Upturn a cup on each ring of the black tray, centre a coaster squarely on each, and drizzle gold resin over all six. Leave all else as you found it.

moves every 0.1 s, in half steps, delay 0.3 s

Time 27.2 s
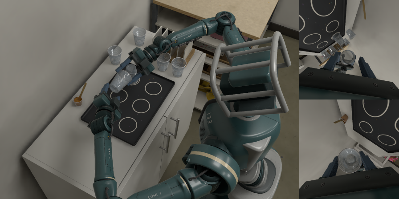C553 R478757473425532442557576469063e587737537 L469757455508532595444423530061e479739330

L522502536
L529502550500500500497
L525500544
L514500527
L506500510
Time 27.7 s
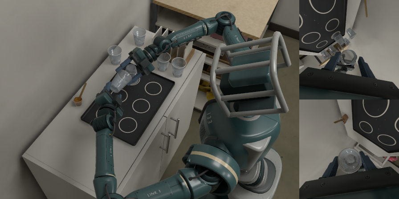C553 R478757473425532442557576469063e587737537 L471757459508532595444423530058e477737333

hold
hold
L500500500498500501497
hold
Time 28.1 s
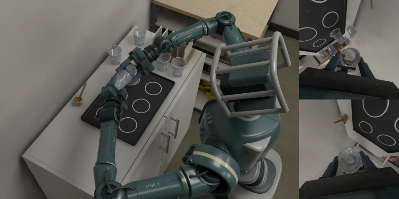C553 R478757473425532442557576469063e587737537 L475757465508532595444423530055e476733339

hold
L501502502499502498497
hold
L503502501500500500500
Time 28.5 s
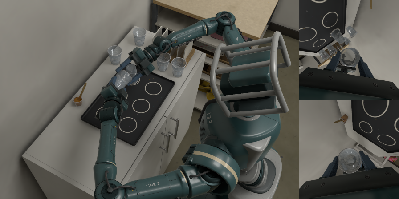C553 R478757473425532442557576469063e587737537 L475757465508532594444423531052e476732339

R497498499501500502517
hold
hold
hold
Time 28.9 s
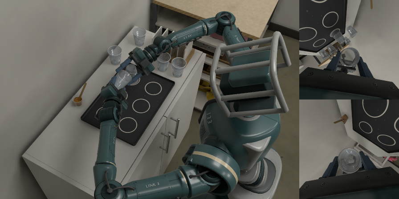C553 R478757473425532442557576469062e587737537 L475757465508532594444423531051e476733339

R503502501 L497500499
R508502509 L497500495
R513500520 L495500492498500501500
R520498539505500497500 L493498485493504507500
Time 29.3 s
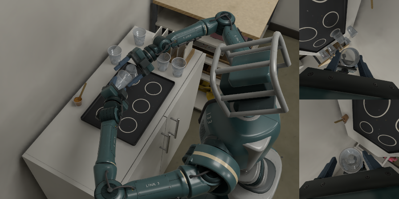C553 R477757473425532443556577469079e587737537 L475757466508532594444423531051e476732339

R523496552510500494500 L491498482485506514500
R513494558520500487500 L496498479478508521500
R498492558530500484500 L503498482474508526500e507450503
R488490564535500481500 L509496480472510527500e508448505
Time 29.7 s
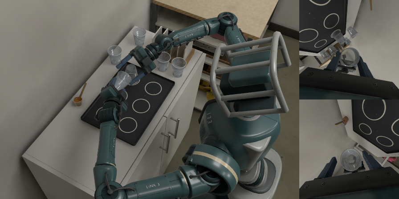C553 R480757477425533443557577470079e591739537 L474757464508534594445423533051e476733338

R484492569537500480500 L511498477472510527500e509452506
R482492573537500480500 L511498477470510528500
R480492574537500480500 L510498475470510528500
R482492573535500481500 L513498475472510527500
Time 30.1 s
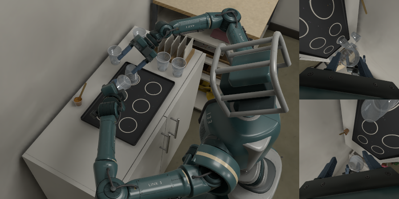C553 R480756490430552451565575485079e591733537 L474757460506551586461422550051e477725338

R480490571535502481500 L513498475472510527500
R479490572537502480500 L513498475470510528500
R479492569535500481500 L511500477470510528500
R479494569535500481500 L513500475472510527500
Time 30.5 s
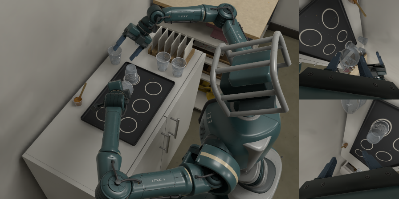C553 R476754505439572467575566504079e584725534 L477756454500569573480429567051e479716340

R479494572537500480500 L513498475472510527500
R478494568535500481500 L513498475472510527500
R477494566535500481500 L513500475472512527500
R481502561537500480500 L512506478470510528500e518458529
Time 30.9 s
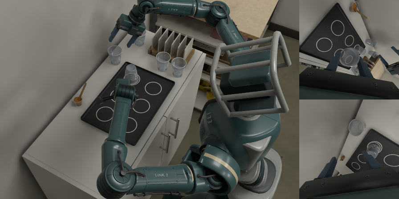C553 R472752518448584485583554517079e573718528 L479756450491580559497441580051e482708343

R483512548538500481500 L510514482472510527500e518460536
R486534530536500482500 L507534489472510527500
R490556514536502482500 L506556494472510527500
R494572501537500480500 L503574498470510528500
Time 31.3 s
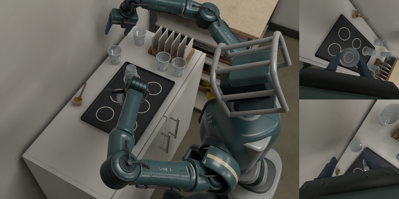C553 R468751532462592508589535529079e561714519 L482756445479588543514459590051e485700348

R495574496533500482500 L503580501474510526500
R497562495523500488500e477514481 L501570502479506520500
R498548497515500493500 L501554502487504513500
R500524500 L501530502494502506500
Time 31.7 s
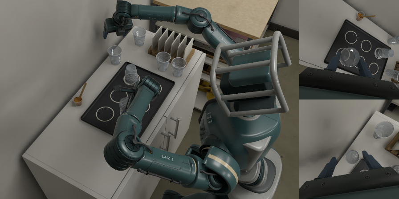C553 R465762538476590536593510536079e553716513 L483767443461589524528486595051e486695360

R502510499502500499500 L502514499
hold
hold
hold
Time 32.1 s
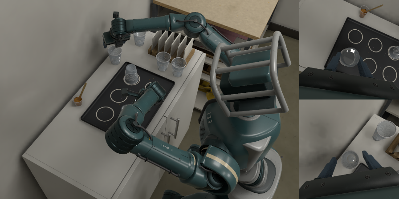C553 R465772537482587546593500536079e550719511 L483778443452586517532500595051e486697371

R498508501 L500504500e503496505
R498518501500500500497 L501512502
R498540501 L501526502
R498552501500500500496 L501538502
R498546501 L501542502
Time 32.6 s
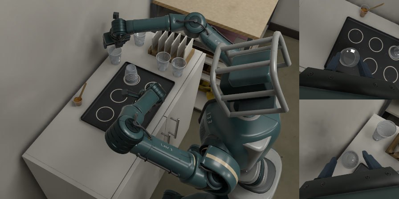C553 R465773537482587547593500536079e550719511 L483779443453586517532499595051e486697371

R500530500500500500497 L503538501
L503522501
R500504500500500500497 L500510500
hold
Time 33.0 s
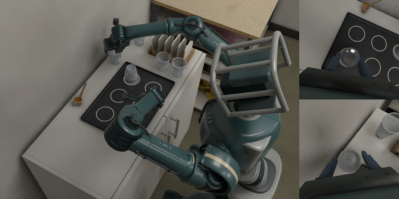C553 R464782537482587546593500536075e549723511 L484786443453587517532499595051e485700375

hold
R500500500500500500497 L500506500499500498525
R500500500
R500500500500500500497
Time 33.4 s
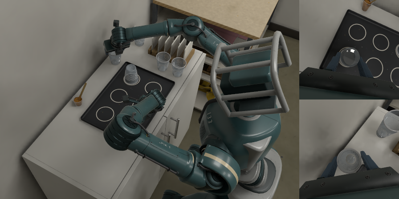C553 R464783537482587547593500536069e549724511 L484788443452586517532499595051e484701376

hold
hold
hold
R500498500500500500497 L500498500
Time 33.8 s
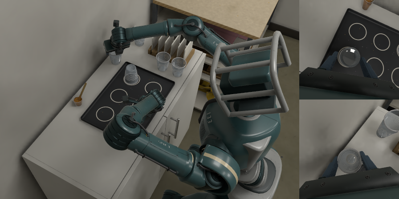C553 R464783537482587547593500536064e549724512 L484789443453587516532500595073e484702376

R500490500500500500496 L500488500
R500476500498500501509 L500476500
R501450502495500503497 L500450500e514472482
R502424503490500506496 L500424500502500499500e520462468
R502410503479500511509 L500408500509498492500e516466446
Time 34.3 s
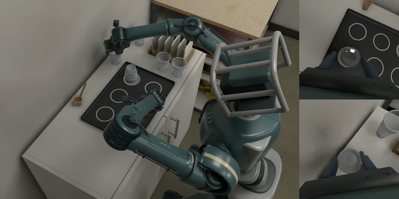C553 R464783537482587547593500536062e549723511 L484788443453587516532500595076e484701376

R503410501468500517500 L500408500516494483500
R506414494465500519497 L495408503523492476500
R507422481465500519500 L493416504526490474497
R508446464465500519500 L488440507528490473500
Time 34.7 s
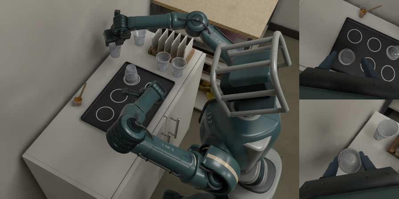C553 R465769538478589539593507536060e552718513 L484774443454587518532497595076e487695369

R511470449463500520509 L485466509528490473496
R513494438463500520500 L484488512528490473500
R513502431463500520500 L484498512530490472497
R515508425464500518500 L486502511530490472500
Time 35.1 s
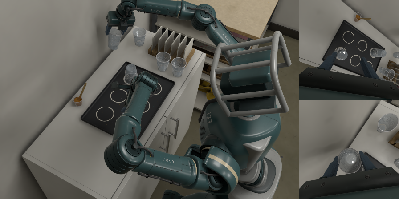C553 R466753534465592516590529531060e559714518 L483757444469589532523474594073e486696354

R515508425464500518500 L484502512528490473497
R515510425463500520500 L484502512528490473500e492536468
R513508426463500520500e545524526 L484502512528490473497
R512510424465500519500e540526522 L486502511528490473500
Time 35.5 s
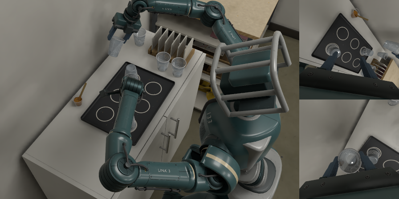C553 R469752520452587492585549521061e570717526 L479756446484586549509452587068e483704345

R512508424465500519500 L486502511528490473500
R514510423465498519500 L486502511528490473500
R514508423463498520500 L484502512530490472500
R512510424465500519500 L484502512530490472500
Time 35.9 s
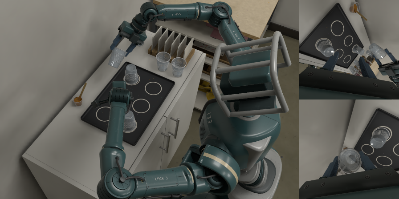C553 R472754504440575471577564506061e579722532 L476756449495576564491435576062e481713339

R512510424465500519500 L487502513528490473500
R510508428465500519500 L487502513528490473500
R509508438467500518500 L487502513528490473500
R507506454475500513500 L486504511530490472500
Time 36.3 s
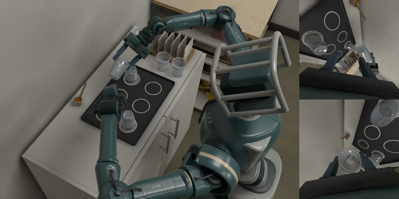C553 R475755488431556454567573488061e585730535 L473757451504561579472425559062e480722334

R505502471486500508500 L489502509526490474500
R502500485 L493500507519492481500
R500502493498498501500 L494500506511496488500
hold
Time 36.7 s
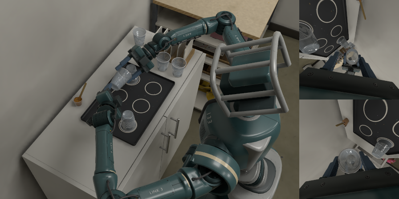C553 R477757475425535444558576470061e587737537 L470757454508542590453422541062e479732331

L498502501502500499500
hold
hold
hold
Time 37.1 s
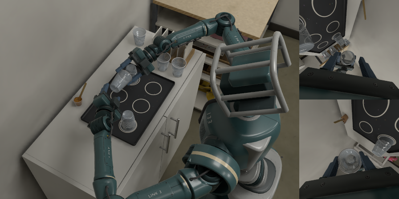C553 R477757473425532442557576469061e587739537 L469758455508533594444424531062e479737330

L507498507
L513500518500500500497
L521500534
L526502545500500500497
L523500540
